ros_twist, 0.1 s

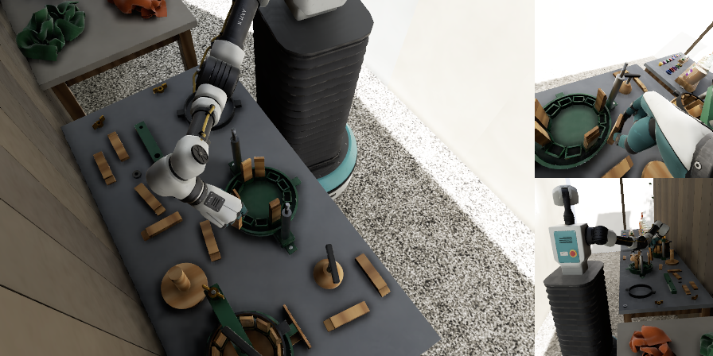R 544 -471 170, -16 21 -96, 78 62 0, 13, tips 15 27 124, 16 65 125, 7 44 63, -10 42 56, -22 42 51. Base. Camera 974 -546 1104, -45 17 -87, 37 93 -1

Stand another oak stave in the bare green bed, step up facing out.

twist: {linear: {x: -0.032, y: 0.053, z: -0.015}, angular: {x: 0.11, y: 0.07, z: 0.07}}
gripper: {position: 0.000}
thumb: {thumb_x: 0.000, thumb_y: 0.000, thumb_z: 0.000}
index: {index_x: 0.000, index_y: 0.000, index_z: 0.000}
middle: {middle_x: 0.000, middle_y: 0.000, middle_z: 0.000}
ring: {ring_x: 0.000, ring_y: 0.000, ring_z: 0.000}
little: {little_x: 0.000, little_y: 0.000, little_z: 0.000}
cmd_vel: {linear: {x: 0.000, y: 0.000}, angular: {z: 0.00}}
